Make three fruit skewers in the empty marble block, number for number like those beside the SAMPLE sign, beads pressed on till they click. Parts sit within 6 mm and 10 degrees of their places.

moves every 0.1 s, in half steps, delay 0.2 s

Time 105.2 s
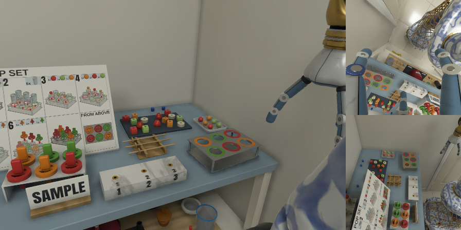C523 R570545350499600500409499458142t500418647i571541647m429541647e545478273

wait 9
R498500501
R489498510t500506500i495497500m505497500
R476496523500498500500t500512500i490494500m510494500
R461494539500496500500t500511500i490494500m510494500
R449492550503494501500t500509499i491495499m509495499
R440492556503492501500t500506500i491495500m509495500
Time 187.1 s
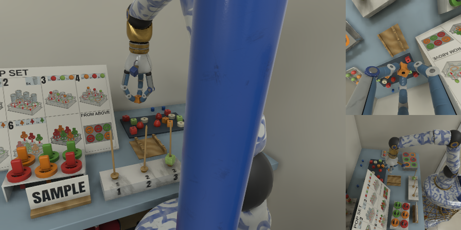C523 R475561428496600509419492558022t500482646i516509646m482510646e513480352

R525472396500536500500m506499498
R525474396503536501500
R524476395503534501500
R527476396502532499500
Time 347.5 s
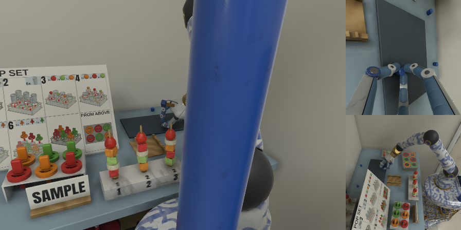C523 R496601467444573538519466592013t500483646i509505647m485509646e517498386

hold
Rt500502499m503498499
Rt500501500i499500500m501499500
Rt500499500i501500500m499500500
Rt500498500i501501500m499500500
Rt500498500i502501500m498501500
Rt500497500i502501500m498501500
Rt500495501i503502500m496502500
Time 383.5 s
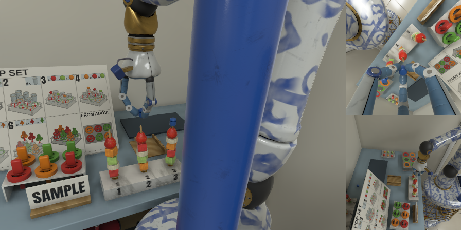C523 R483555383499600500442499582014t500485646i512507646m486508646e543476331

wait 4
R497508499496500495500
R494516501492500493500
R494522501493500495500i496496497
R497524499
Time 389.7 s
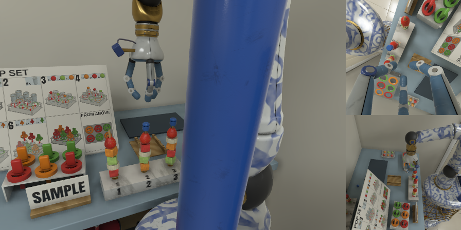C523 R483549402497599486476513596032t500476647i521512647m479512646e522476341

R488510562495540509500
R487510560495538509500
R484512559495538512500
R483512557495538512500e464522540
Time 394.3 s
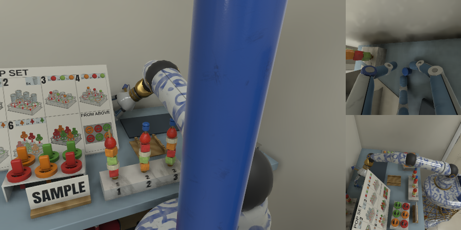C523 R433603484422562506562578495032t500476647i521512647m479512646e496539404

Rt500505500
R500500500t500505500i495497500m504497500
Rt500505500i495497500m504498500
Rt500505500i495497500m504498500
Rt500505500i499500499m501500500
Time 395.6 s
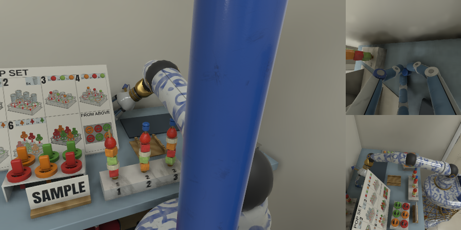C523 R433603484422562506562579495014t500492647i515508647m483510646e496539404

Rm506498498
hold
hold
R500478500
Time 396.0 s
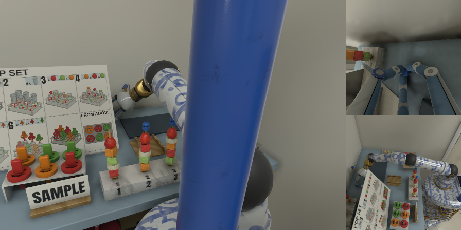C523 R433603484422562506562578495012t500492646i514507646m484509646e496539404

R502458499
R510442493
R522440487i494498498e497452481
R546452471
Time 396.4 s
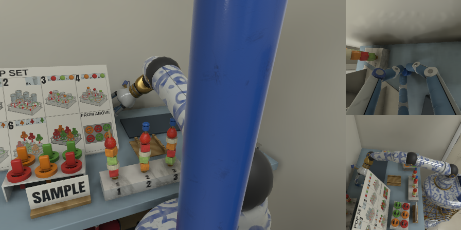C523 R433596484422562506562579495012t500493646i514507646m484509646e496534403

R569468455t500502499
R585482447i494498497
R588494444
R585506445
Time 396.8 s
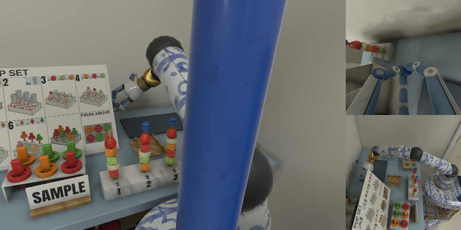C523 R446588476421562507561579495012t500493646i514507647m484509646e498518396

R580512450
R564516462e514480493
R541516475m507497497
R521512488
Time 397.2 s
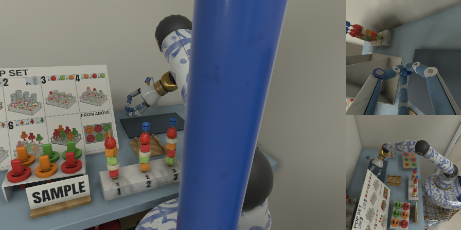C523 R462590466422562508561579495011t500493646i513507646m484509646e503510392

R511506495i494499497
R504502498499498498500
hold
Rm507498497
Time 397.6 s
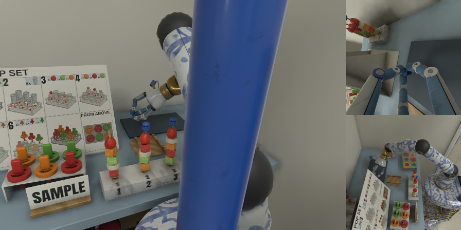C523 R465592465422562507562578495011t500493646i513508646m484509646e503509393

hold
hold
hold
hold
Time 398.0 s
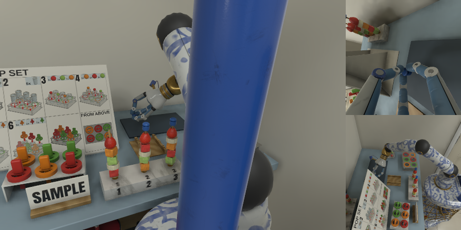C523 R465592465422562506562578495011t500493646i513508646m484509646e503509393

R500516500
R500532500
R500536500
R502532499t500501500
R501524497i493498498
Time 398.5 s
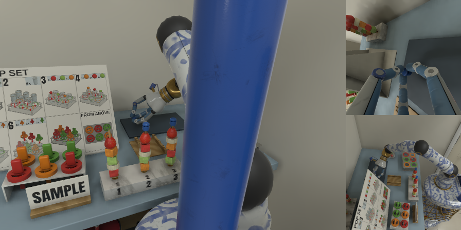C523 R465597465422562506562578495011t500493646i513508646m484509646e503512394

R500516500
R500508500
R500504500
Ri494499497
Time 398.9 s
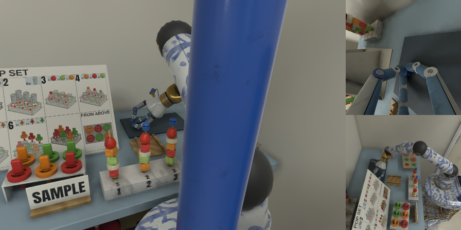C523 R465601465422562506562578496011t500492646i513507646m484508646e503514396

hold
hold
Rt500501500i497499499m504500499
Rt500501500i500500501m501500500
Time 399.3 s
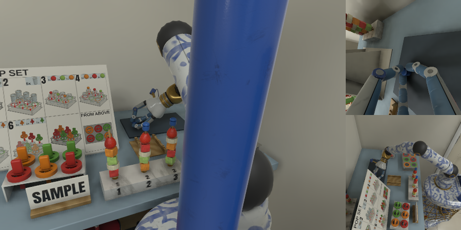C523 R465601465422562506562578496012t500492646i513507646m484508646e503514396

Rt500499500i501501500m499501500
Rt500498500i501501500m498501500
Rt500498500i502502500m498502500
Rt500498499i502502500m498502500
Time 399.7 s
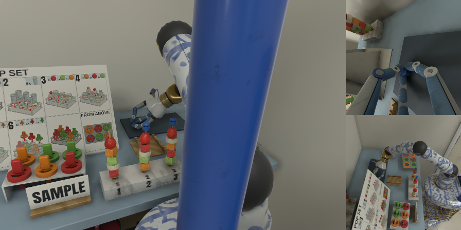C523 R465601465422562506562578495016t500489647i515507647m482509646e503514396

Rt500489499i505504500m495504500
Rt500487499i503503500m496503500
Rt500492500i502501500m498502500
hold
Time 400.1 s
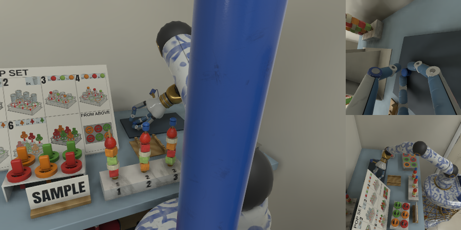C523 R465601465422562506562578495027t500480646i519510647m479511646e503514396

R500498500t500495500i505503500m493505501
R500496500t500494500i506504500m492506501
R500496500m491507501
R499496498m493506501
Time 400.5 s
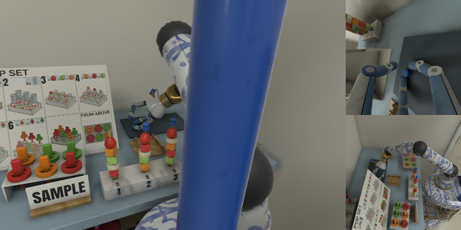C523 R465601465422562506562578495038t500474646i522513647m475513646e503514396

hold
R500498500
hold
Rm498503501
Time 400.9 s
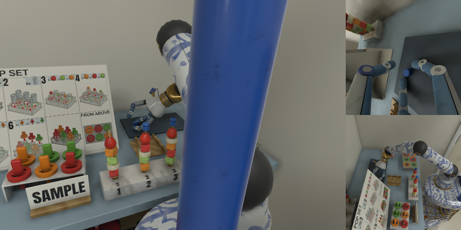C523 R465600465422562506562578495045t500472646i525514647m470517646e503513395

Rm499503500
Rm500503500
hold
R500488500m501503501
R500464500m501502501
R500448500t500504500i495497500m504497500
R500448500499500498500m509493499
R500456500499498489500t500504500m510493499
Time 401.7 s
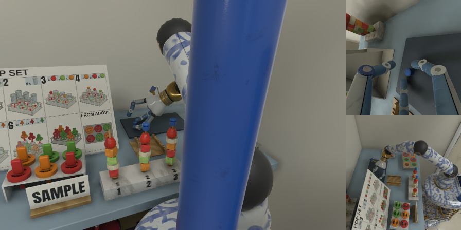C523 R465595465422562506562578495045t500472646i525514647m471519647e504510393

R498468501500496478500t500504500i497498500m505496500e478482473
R498476501503496470500m504497500e468488471
R496484502502496463500t500506498i491495497m507496497
R496488502501494462500t500501500i499500500m502499500
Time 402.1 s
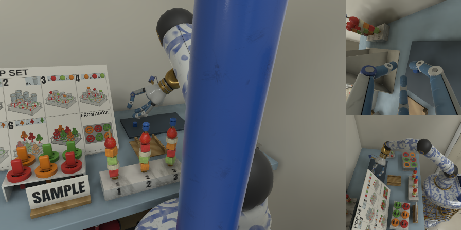C523 R465587465429570505570571497030t500477646i520511647m480512647e500506388

R496492500501494462500
R496496500501494462500
R496498500500494460500
R496502502500494460500m499500500
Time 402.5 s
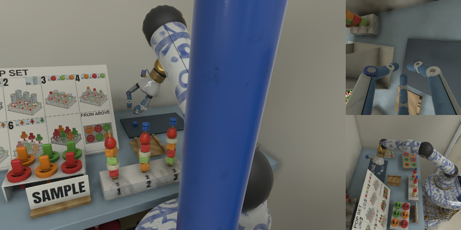C523 R465586464453588503588547501026t500479646i518510646m482511646e493507384

R496502502500494460500
R496506500499492461500
R494512501499492461500
R494518501499494467500
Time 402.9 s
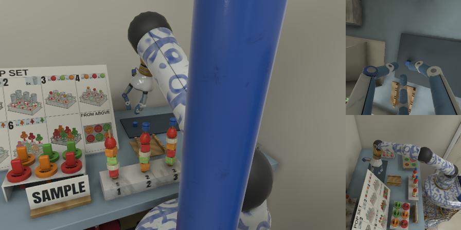C523 R465586465476597502597523505026t500479646i518511647m482511646e486512384

R496522500499496476500
R500518500499498485500
R500512500498498492500
hold
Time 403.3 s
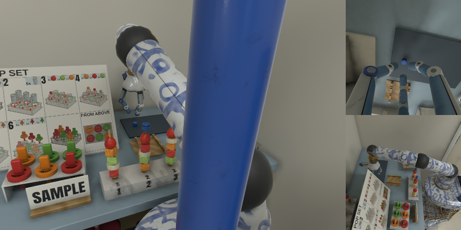C523 R465590465497600500600502509027t500479646i518511647m481511646e481519385

hold
hold
hold
hold
hold
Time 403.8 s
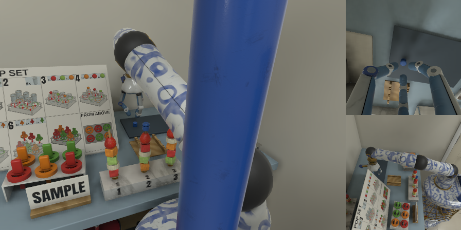C523 R465591464500600500600500510027t500479646i518511647m481511646e480520385

R501514497
R503530496
R501542497501502497500
R499542498
R499536498500500500500
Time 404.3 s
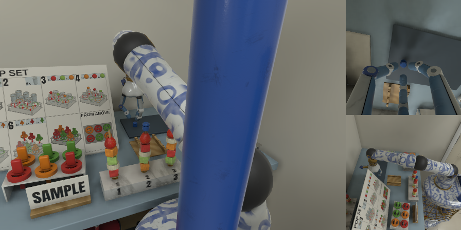C523 R465597464500600500600500509027t500479646i518511647m481511646e479521385

R502524499
hold
R500502500
R500500500
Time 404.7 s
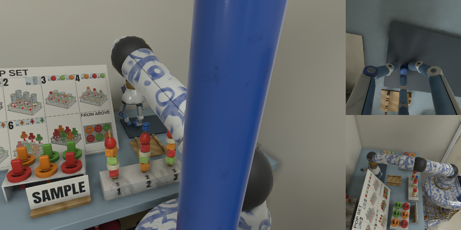C523 R465602464500600500600500509027t500479646i518511647m481511646e478523385

Rt500504500i496497500m504498500
hold
R500500500t500504500i495497500m504498500
Rt500504500i495497500m504498500
Rt500504500i495497500m504498500
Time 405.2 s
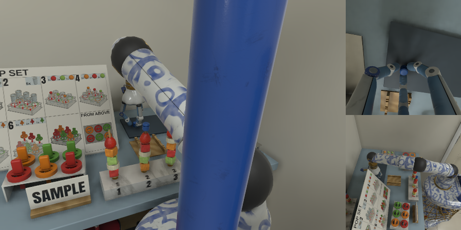C523 R465602464500600500600500509018t500483646i515508647m485509647e478523385

Rt500504500i497499500m502499500
Rt500502499i496498498m504498498
Rt500504498i493496496m506496497
hold
Rm506497497
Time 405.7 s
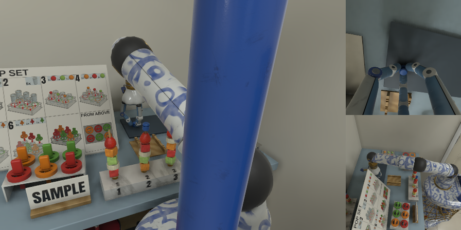C523 R465602464500600500600500509014t500485647i512507647m486508647e478523385

Ri494497497
hold
hold
R502476499
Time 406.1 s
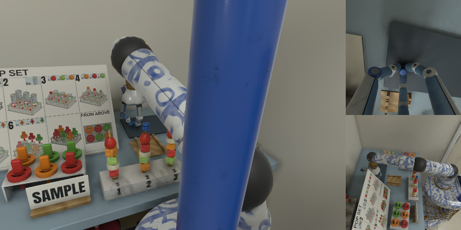C523 R465602464500600500600500509014t500485647i512507647m487507647e478523385

R502446499e503484492
R500414496
R502398490
R507394474498498501500
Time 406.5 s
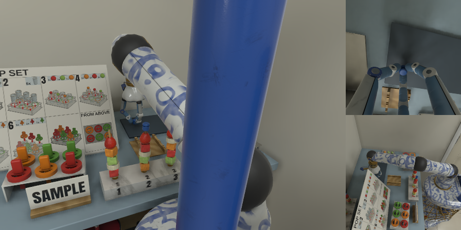C523 R465595464500600500600500509014t500485647i512507647m487507647e479520384

R512398456496496502500
R514410433497496504500
R514424415495496504500
R512438403495494503500e514430415
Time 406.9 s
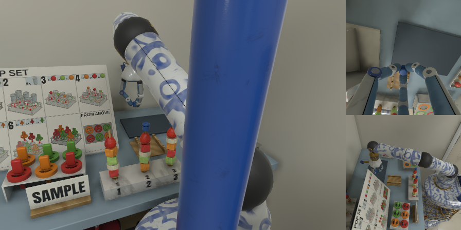C523 R467574457499600500599501511013t500485647i512507647m487507647e483507375

R510450397495492503500e519436411
R505458391496492502500
R503462387497492499500
R498468387499492498500
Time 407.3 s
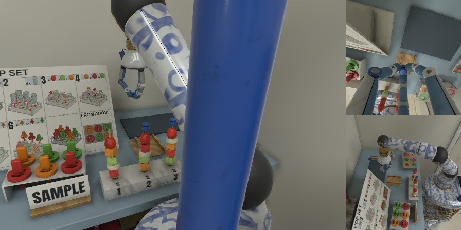C523 R469561437496600498599505516013t500485647i512507647m487507647e488492356

R494472387499492498500
R491474386498492496500
R490478385500494496500
R486484384500494496500
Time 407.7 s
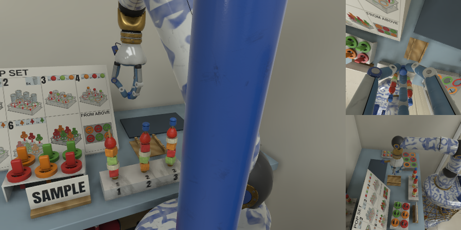C523 R469554414496600498598504521013t500485647i512507647m487507647e503480338

R484492385500494496500
R482502386500496496500
R483510393501496497500
R487516415502496499500
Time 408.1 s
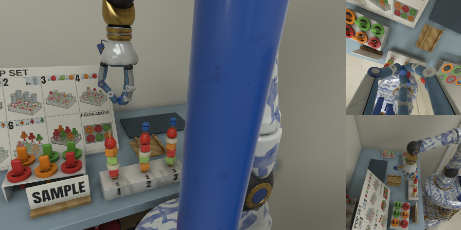C523 R466552387499600500597501525013t500485647i512507647m487507647e533476341

R494520443
R498514470
R497506486
hold
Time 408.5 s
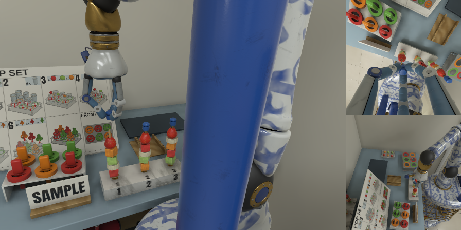C523 R465555374500600501596500527013t500485647i512507647m487507647e539477344

hold
hold
hold
hold
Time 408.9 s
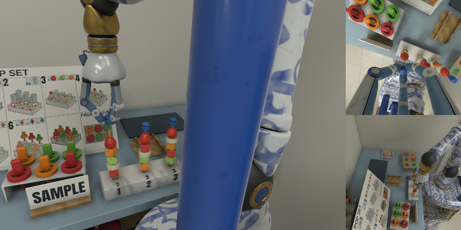C523 R465555373500600500596500527013t500485647i512507647m487507647e539477343

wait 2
R498506505496500495500
R496514511494500492500
R495520512494500492500
R499522507
R502522504
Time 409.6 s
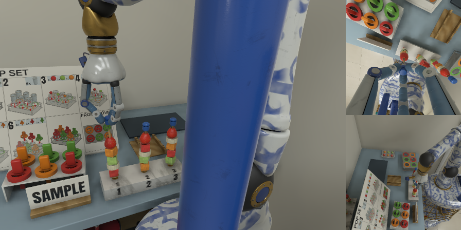C523 R464557374504600497596497527013t500485647i512507647m487507647e532476340

R503520501
R502518499500500500500
R500516500
R500516500
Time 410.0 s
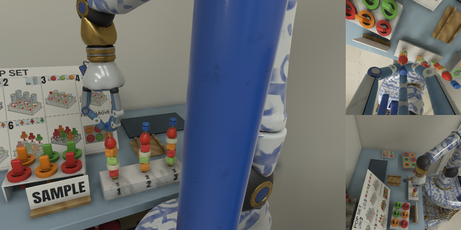C523 R464562375505600496596497527013t500485647i512507647m487507647e529476339

R500514500
R502510499
hold
Rt500504498i495498498m505498498
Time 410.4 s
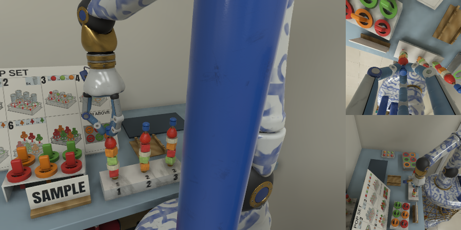C523 R464564375505600496596497527013t500485646i512506647m487507646e528476338

hold
hold
hold
hold
R500498500
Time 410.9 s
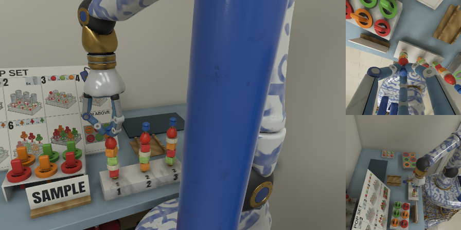C523 R464565375504600496596497527013t500486646i512507646m487508646e528476338

R500490500
R500490500
hold
hold
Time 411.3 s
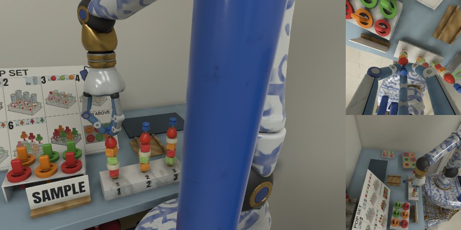C523 R464563375505600496596497527014t500486646i512507647m486508646e529476338

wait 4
R505498497498500496500
R509498496496500493500
R511500495496500491500
R511502495496500493500
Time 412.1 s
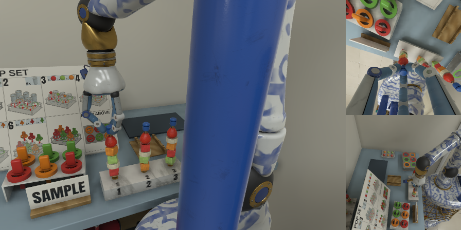C523 R465563375506600496596495527014t500486646i512507647m486508647e528476338

R510504497497500495500
R506508499
hold
Rt500502499i496498498m505497498
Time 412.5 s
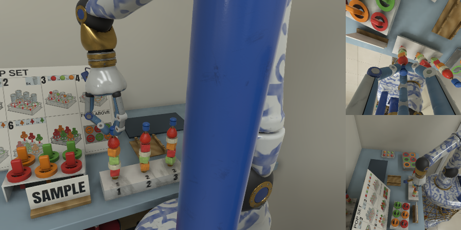C523 R467564374511599493596491527014t500486646i512507647m486508647e526476337

Rt500501499i499499499m502499499
R500502500t500499500i501500500m499500500
Rt500498500i501501500m499501500
Rt500498500i502501500m498501500
Rt500497500i502501500m498501500
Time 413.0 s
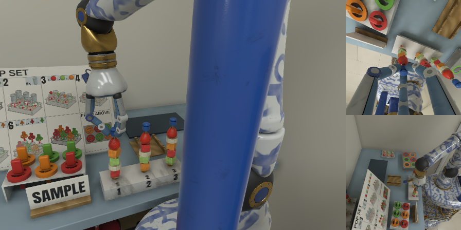C523 R467564374511599493596491527016t500485646i513507647m485509647e526476337

Rt500494501i506504500m495503500
Ri506503500
hold
Rt500498500
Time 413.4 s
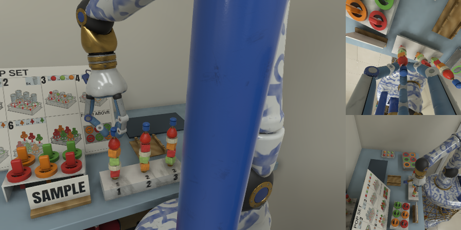C523 R467564374511599493596491527027t500479646i518510647m481511647e526476337

hold
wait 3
R500476500
R499448498t500497500i502501500m498501499e528500517
R495420494t500492500i507504500m494504499e533502522
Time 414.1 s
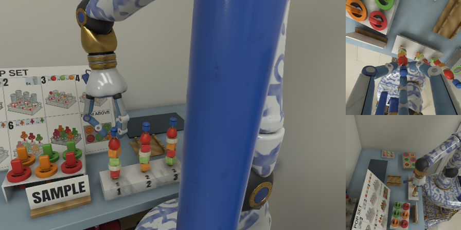C523 R467564374511599493596491527030t500477646i520511647m480512647e527476337

R486406485t500487500i512507500m489506500e520502514
R468412462t500488500i511507500m489506500
R450428440m493504500
R436454424i503502500
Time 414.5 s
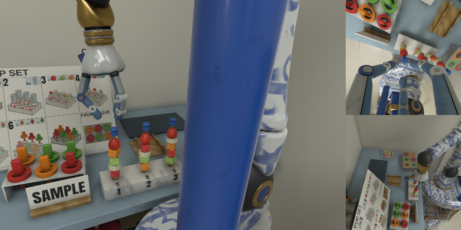C523 R465547372510599494596492527049t500467647i528516647m472516647e531476340

R430476416
R428494413
R433506417500502500500
R447514437
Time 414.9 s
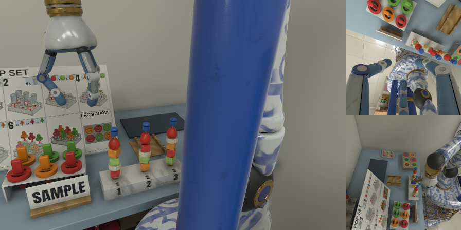C523 R452538356511599494596491527060t500462647i533519647m467519647e521476333

R464516458
R482512477
R493506490
R498502496
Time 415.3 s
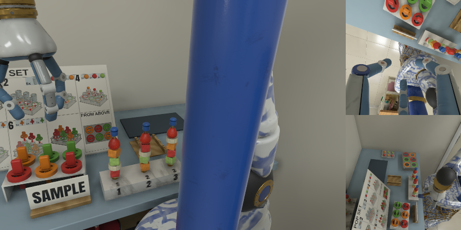C523 R442541344511599494596490527060t500462647i533519647m467519647e514477327

hold
hold
hold
hold
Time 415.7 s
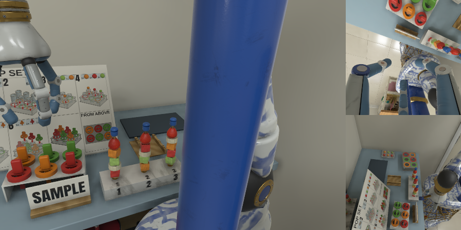C523 R442542343511599494596491526060t500462647i533519647m467519647e514477327

hold
hold
hold
hold
